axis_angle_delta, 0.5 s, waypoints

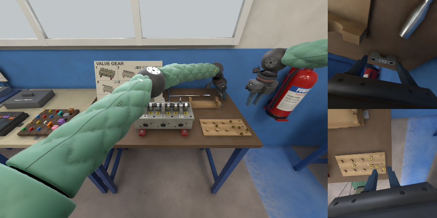R 654 -443 151, 0 0 -100, 14 -99 0, 28. L 925 -422 30, 6 -45 -89, 99 14 0, 80. Base. Head 0 39. Camera 149 -8 531, 77 0 -64, 0 -100 -1

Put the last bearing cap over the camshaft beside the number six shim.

right position: 0.0 0.1 0.1
left position: 0.1 -0.4 -0.9; rotation: 0.03 0.17 0.99 0.5; gripper: 4.0
base: 0.0 0.0 0.0
